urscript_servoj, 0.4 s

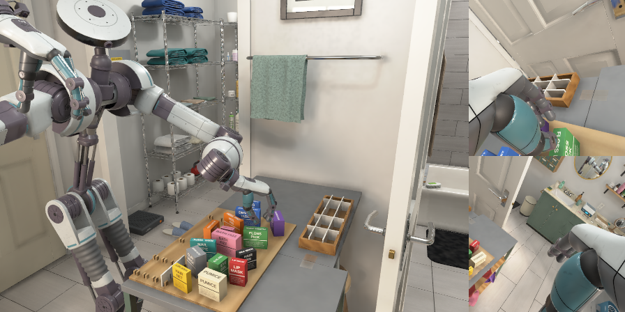R joints 3 77 65 119 90 -107 19, 405 -563 1390, 0 0 -100, 100 0 0, 119, tips 21 -14 152, 30 130 154, 6 130 155. L joints 75 16 -78 100 14 -113 102, 695 -48 943, 15 10 -98, -80 -57 -18, 18, tips 22 -39 153, 34 -78 155, 9 -77 154. Torso joints 526. Base. Camera 951 -1081 1490, -31 90 -29, 95 32 -1
servoj([0.0559, 1.3511, 1.1357, 2.0825, 1.5731, -1.8607, 0.3266]) # right
rq_move(0) # right
set_thumb([0.021, -0.014, 0.152]) # right
set_index([0.030, 0.130, 0.154]) # right
set_middle([0.006, 0.130, 0.155]) # right
servoj([1.3090, 0.2745, -1.3630, 1.7485, 0.2457, -1.9700, 1.7740]) # left
rq_move(216) # left
set_thumb([0.022, -0.039, 0.153]) # left
set_index([0.034, -0.078, 0.155]) # left
set_middle([0.009, -0.077, 0.154]) # left
set_torso([0.526])
set_base([0.000, 0.000, 0.0000])

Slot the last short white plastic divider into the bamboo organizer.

servoj([0.0576, 1.3514, 1.1377, 2.0823, 1.5739, -1.8617, 0.3266]) # right
servoj([1.3125, 0.2375, -1.4563, 1.8810, 0.2173, -1.9135, 1.6999]) # left
rq_move(217) # left
set_base([0.000, 0.000, -0.0004])
